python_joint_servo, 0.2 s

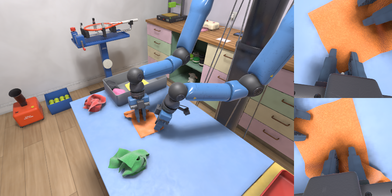R joints -7 19 79 14 -91 -66, 567 -104 25, 8 25 -96, 96 -28 0, 21. L joints -25 12 87 7 -80 -20, 524 -20 23, 25 -24 -94, -70 -71 0, 25. Torso joints 702. Base. Camera 850 402 607, -42 -66 -62, -83 56 -3
right.servo_j([-0.118, 0.333, 1.371, 0.243, -1.595, -1.148])
right.gripper.move(0.021)
left.servo_j([-0.436, 0.206, 1.524, 0.121, -1.397, -0.344])
left.gripper.move(0.025)
torso.move(0.702)
base.move(0.000, 0.000, 0.000)

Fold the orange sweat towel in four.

right.servo_j([-0.117, 0.334, 1.366, 0.243, -1.591, -1.150])
left.servo_j([-0.436, 0.206, 1.520, 0.121, -1.393, -0.345])
